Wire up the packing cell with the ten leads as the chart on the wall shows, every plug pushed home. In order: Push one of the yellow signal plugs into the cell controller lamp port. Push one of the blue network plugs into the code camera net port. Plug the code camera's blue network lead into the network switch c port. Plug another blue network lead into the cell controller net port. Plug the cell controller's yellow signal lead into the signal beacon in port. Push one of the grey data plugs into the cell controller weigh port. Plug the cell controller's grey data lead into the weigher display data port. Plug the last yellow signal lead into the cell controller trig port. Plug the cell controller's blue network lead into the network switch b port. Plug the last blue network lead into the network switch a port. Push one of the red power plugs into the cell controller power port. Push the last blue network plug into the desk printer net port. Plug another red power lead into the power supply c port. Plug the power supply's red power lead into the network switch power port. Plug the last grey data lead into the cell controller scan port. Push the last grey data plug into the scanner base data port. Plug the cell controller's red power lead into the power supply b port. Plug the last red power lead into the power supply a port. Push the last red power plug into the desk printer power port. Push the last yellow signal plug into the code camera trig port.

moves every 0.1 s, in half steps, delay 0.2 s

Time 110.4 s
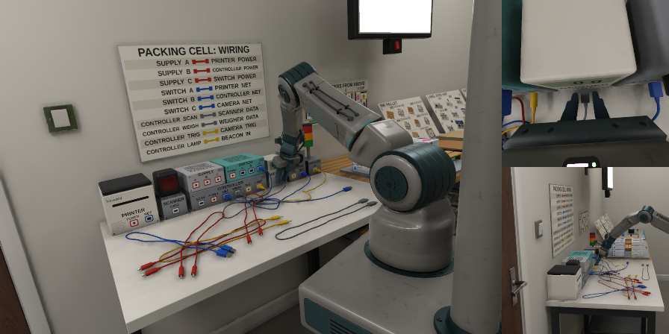C515 R521597556477589540585499552026e532499457

R502456422500538500500e455438421
R493472404500554500500e435446405
R490482396500564500500e418464394
R491486392500566500500e402490386
R491488394498568499500e389516379
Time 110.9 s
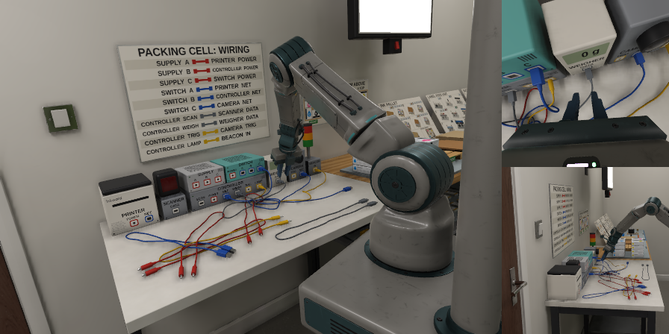C515 R522586539487588545596500529022e525485441

R490492396499570497500e382544377
R487496399501572498500e384568377
R482500399501572498500
R479504402501572498500
R478510404501574498500
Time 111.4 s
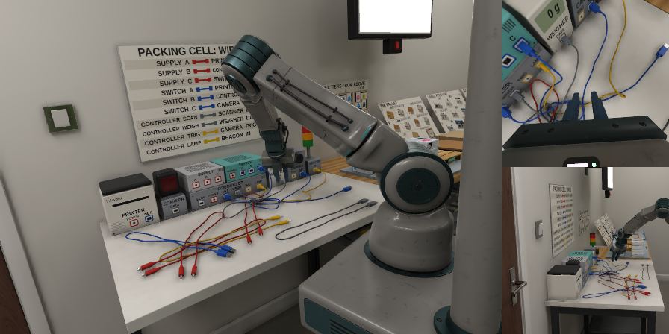C515 R520583511515588544594501467022e498490409

R477516408499574497500
R475522412499574497500e457590443
R475530420499568497500e469580458
R477534430500560500500e478564473
R485534454500540500500
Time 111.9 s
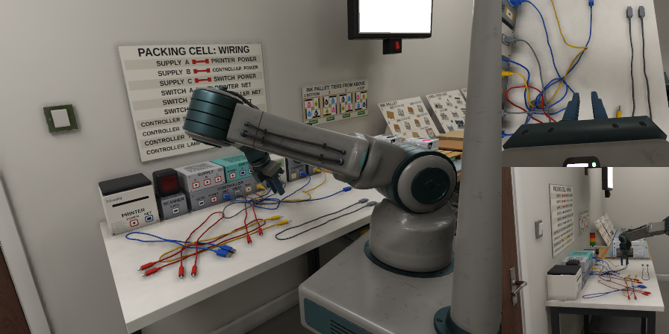C515 R514586486540588526554501416022e481513386

R494532476498522499500
R497520490
hold
hold
hold
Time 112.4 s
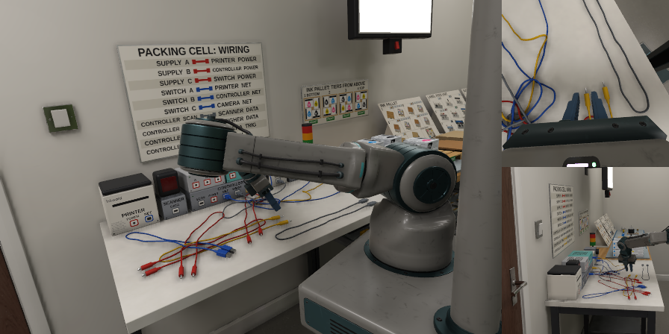C515 R510594475546588512524501403022e478523382

R496510499500496500500
R495518496500492500500
R495530496500492500500
R495538496500492500500
R497534497
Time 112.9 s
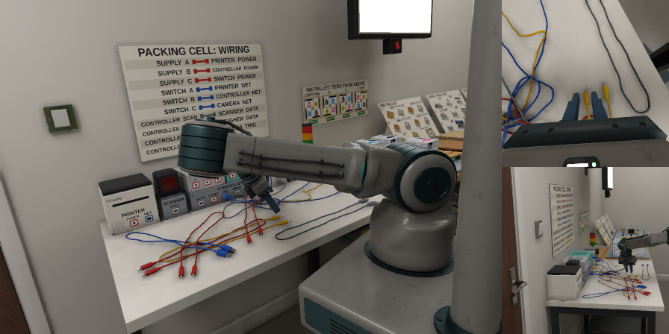C515 R510596475546588513527500404022e477524382

R498522499
hold
R499504502
R499504502502500501478
hold
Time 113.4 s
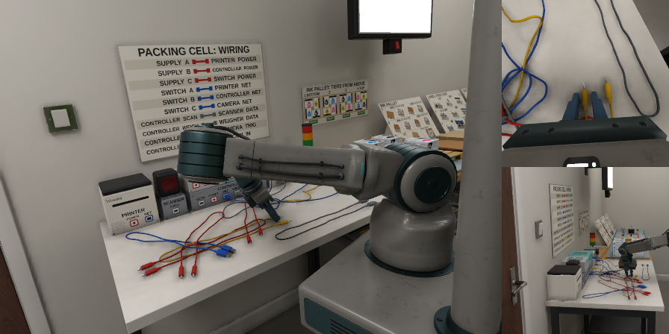C515 R509602474545588515530500405022e477526381

hold
hold
hold
hold
R501490503
R500470504499498502500
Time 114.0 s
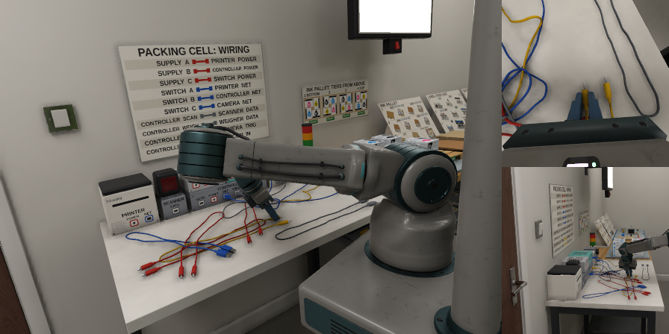C515 R509602474545588515530501405011e477526381

R499438508500490500500e508468495
R496418518500478500500e512456490
R490426537500458500500
R488444555500440500500
R485462567501428498500
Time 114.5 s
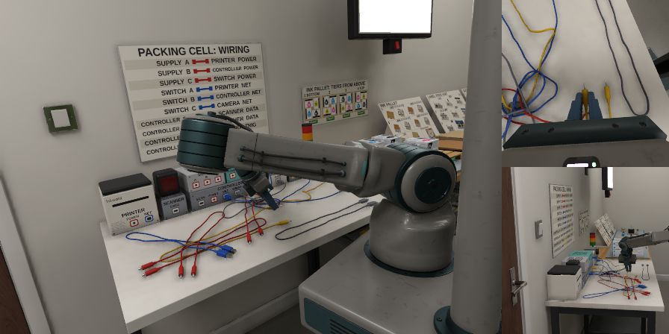C515 R509591476543588518538501407011e479520380

R484474571501422498500
R483488573502418501500e543416546
R483498573502418501500e556408566
R486508572500420500500e575404590
R484516571500420500500e594408612
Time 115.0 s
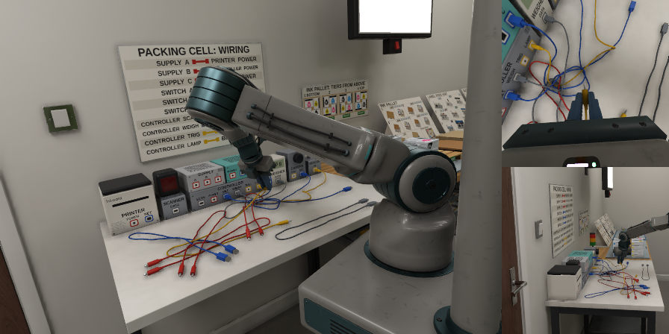C515 R504581493524588541587500450011e487500386

R484522566499424502500e604422622
R486526561501430503500e609444624
R481534561501434503500e602472626
R477542566499438502500e588502625
R473546567499450502500
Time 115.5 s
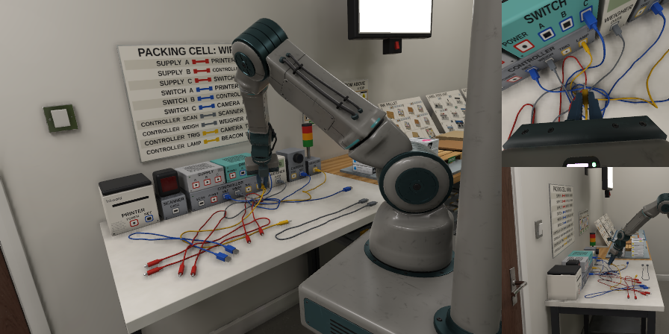C515 R500586511492588547598499518011e510480415

R470546562499470502500
R472534547499488502500
R477518532
R487506517
R497500507
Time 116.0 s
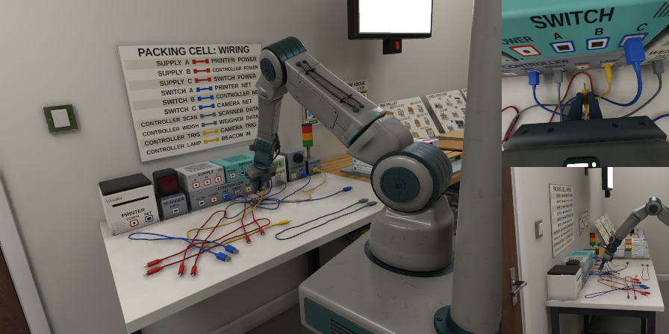C515 R494597528476588541585499552011e520487439

hold
hold
hold
R498502499
hold
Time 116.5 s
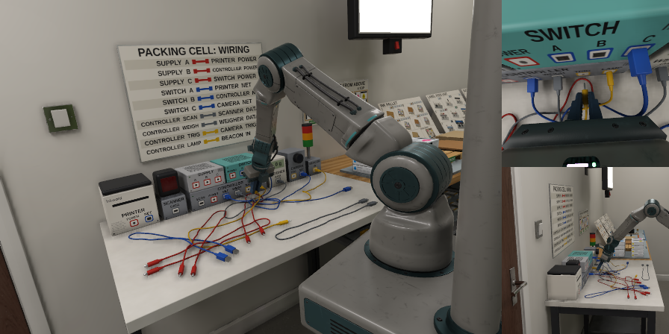C515 R492597530475588541585499552011e519489440

R500500500
hold
R499500502
R494500511
R489502517
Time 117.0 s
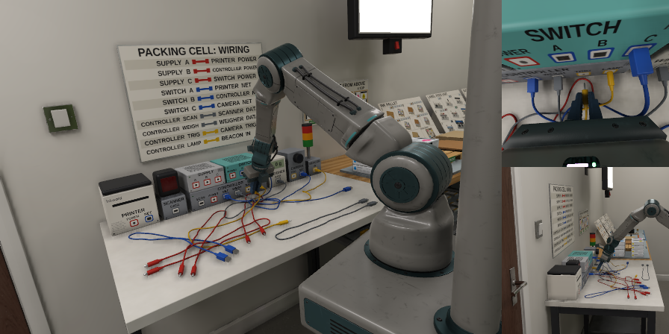C515 R492598530475588541585499552011e519489440

R488500521502500501500
R489500519
R489500517
R491500514
hold
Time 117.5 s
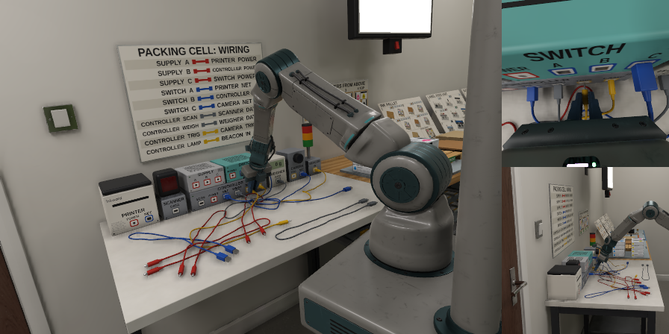C515 R490598534475588541585499552011e517492442

hold
R497502503
hold
R495502507
R492502510502498501500
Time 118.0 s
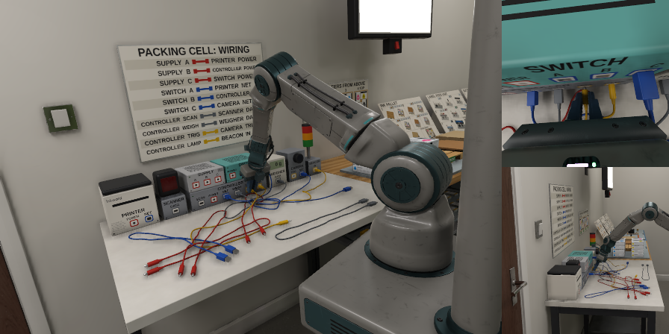C515 R489598536475588541585499552011e516494442

R491502514
R489504517
R487504517503500503500
hold
hold
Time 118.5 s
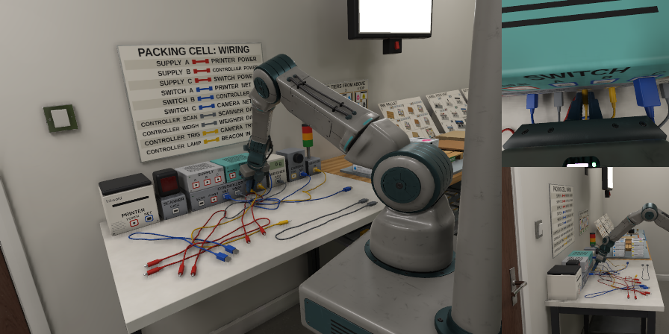C515 R488598537475588541585499553011e516495443

R497502503502500501500
R501502498500500500500
R501502496
hold
hold
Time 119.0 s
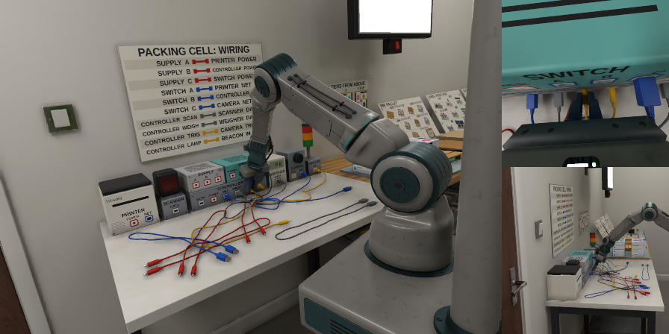C515 R488598537475587542585499553011e516494443

R501502496498500499511
hold
hold
hold
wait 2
R500498500
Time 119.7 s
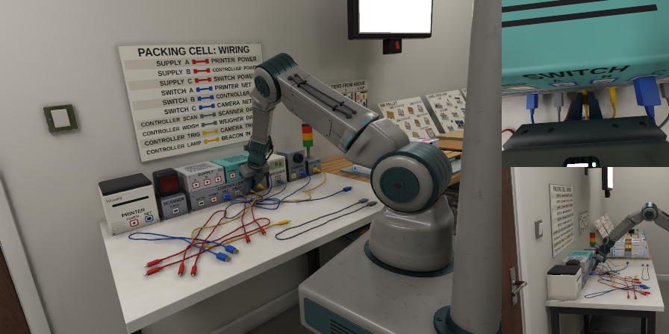C515 R488598537475587542585499553021e517494443

hold
hold
hold
R505486493
R512470485
R530450471500502500500e513454466
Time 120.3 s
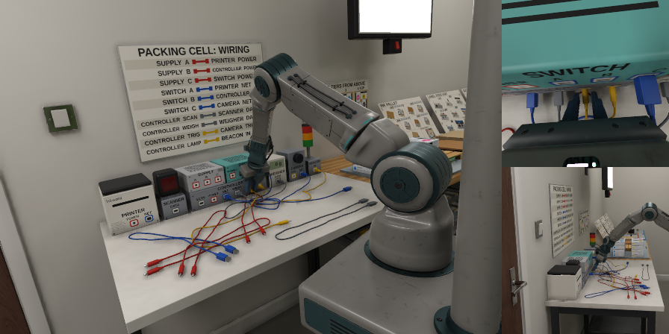C515 R488598536475588541585499553022e517494443

R554440458500504500504
R579440449500508500500
R600446446500510500500
R607452442498510499500
R608452440498512499500
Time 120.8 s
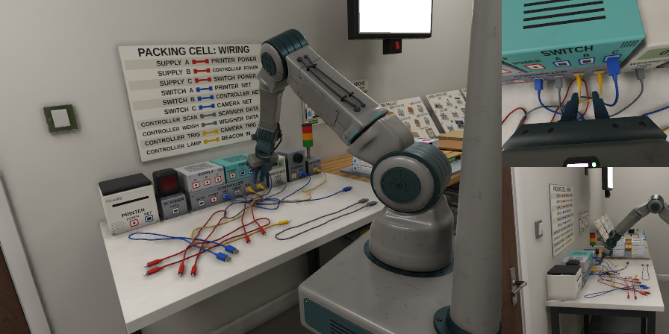C515 R499585528476587543587499550026e523480434

R608452440498512499500
R609454443498512499500e556450442
R613460449499518497500
R615466456500526500500
R620480470500540500500
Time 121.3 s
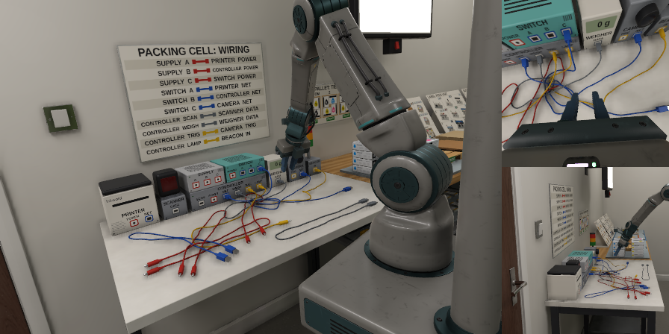C515 R528572513481587544591500541026e541463420

R623496486498552499500
R609516507498564499500
R596530523498572499500
R581544541499574497500e391568568
R568552551499576497500
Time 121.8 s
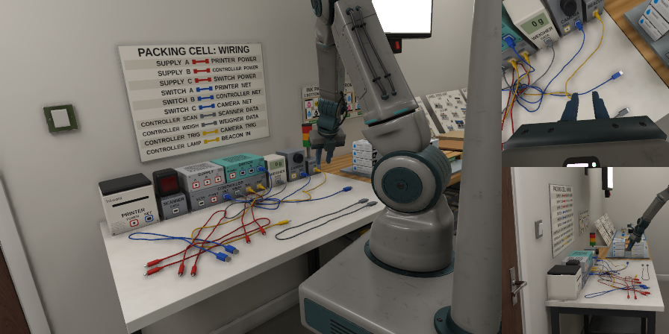C515 R559569507499588548600501502026e546459414

R559558554501576498500
R554558555500574500500
R551560553500568500500
R543562546501560498500
R527552530501540498500
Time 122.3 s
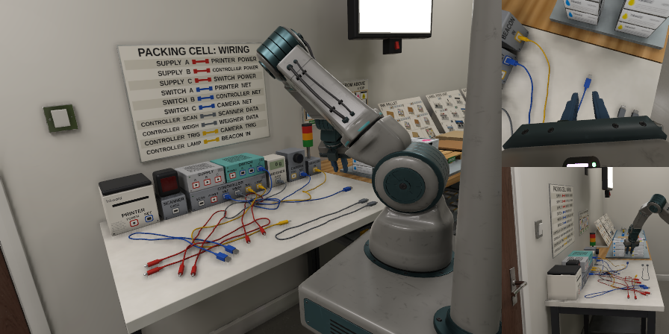C515 R577582519530588537578500437026e517486435

R514536514502520501500
R507518503502508501500
R502506501
hold
hold
